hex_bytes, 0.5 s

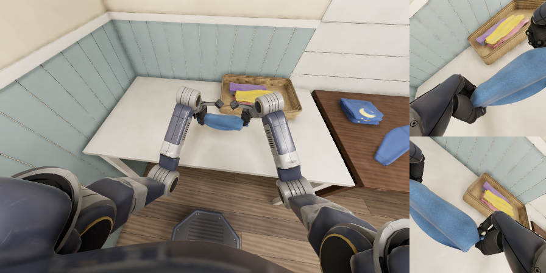R 187 512 435, -6 100 -6, 10 7 99, 9, tips 8 43 122, 21 50 125, 4 84 125, -12 62 121, -28 88 110. L -8 514 461, 6 100 -8, -17 -7 -98, 8, tips 15 -27 125, 24 -58 128, 5 -42 123, -12 -47 121, -27 -49 109. Base. Head 8 55. Camera 662, 0 82 57, 100 0 0

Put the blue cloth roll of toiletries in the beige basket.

800801800800800800FF98008008008008008008008008008008008008008008007FF7FF801800800800FFF8008008008008008008008008008008008008008008008AF7547FD800800
